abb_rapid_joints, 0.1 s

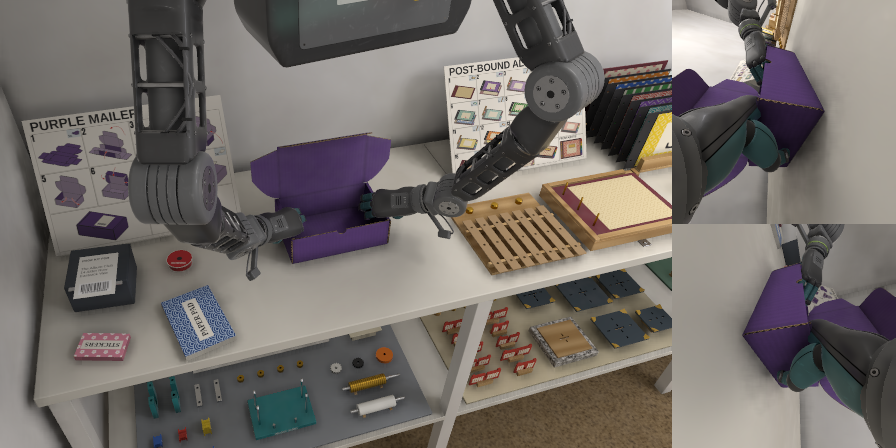R joints -49 13 -13 81 -30 33 -33, 117 -163 24, 68 -5 -73, 27 95 19, 5, tips 13 40 122, 21 57 123, 4 62 124, -13 65 121. L joints -37 16 -27 82 -57 27 -11, 152 61 24, 65 -21 -73, 10 98 -19, 9, tips 11 -37 120, 20 -56 121, 4 -65 123, -12 -67 121. Torso joints 763. Base. Camera -752 426 908, 66 -36 -66, -46 -89 3
T_ROB_R: MoveAbsJ [-48.6,13.1,-13.2,81.0,-29.7,32.5,-32.7], vmax, fine, tool0;
T_ROB_R: g_MoveTo 4.7;
T_ROB_R: Set_thumb [13.2,39.9,122.0];
T_ROB_R: Set_index [21.4,57.4,123.1];
T_ROB_R: Set_middle [4.0,61.8,123.7];
T_ROB_R: Set_ring [-12.6,65.2,121.3];
T_ROB_L: MoveAbsJ [-36.6,16.5,-26.6,81.5,-56.8,27.2,-11.3], vmax, fine, tool0;
T_ROB_L: g_MoveTo 8.5;
T_ROB_L: Set_thumb [11.1,-37.3,120.4];
T_ROB_L: Set_index [20.2,-56.4,121.4];
T_ROB_L: Set_middle [4.0,-65.2,123.3];
T_ROB_L: Set_ring [-12.1,-66.7,121.3];
Set_torso [763.2];
Set_base [0.0,0.0,0.0];

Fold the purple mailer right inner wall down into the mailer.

T_ROB_R: MoveAbsJ [-47.7,11.2,-11.9,78.1,-29.9,36.0,-36.0], vmax, fine, tool0;
T_ROB_R: g_MoveTo 0.0;
T_ROB_R: Set_thumb [18.5,62.7,111.5];
T_ROB_R: Set_index [20.8,49.6,120.3];
T_ROB_R: Set_middle [4.1,58.6,122.6];
T_ROB_R: Set_ring [-12.3,61.3,120.1];
T_ROB_L: MoveAbsJ [-36.0,13.3,-24.0,77.3,-55.7,31.6,-17.3], vmax, fine, tool0;
T_ROB_L: g_MoveTo 0.0;
T_ROB_L: Set_thumb [17.3,-53.2,115.1];
T_ROB_L: Set_index [20.4,-55.2,121.3];
T_ROB_L: Set_middle [4.0,-65.0,123.2];
T_ROB_L: Set_ring [-12.1,-65.1,121.0];
Set_torso [760.5];
